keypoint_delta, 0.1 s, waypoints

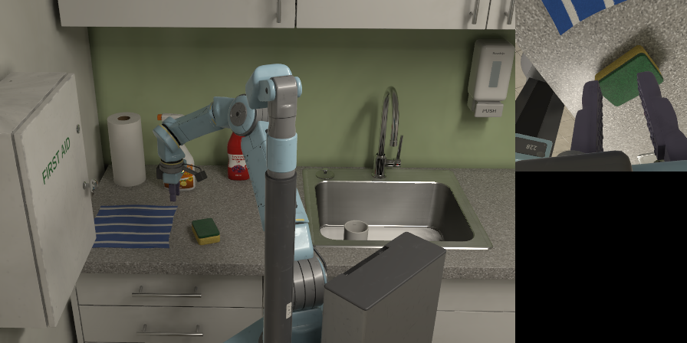R -241 906 1628, -2 100 0, 17 1 99, 27. Base. Camera 1957, 0 45 89, 100 0 0

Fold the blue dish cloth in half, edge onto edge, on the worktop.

R449502487504500497498501498 B500500500
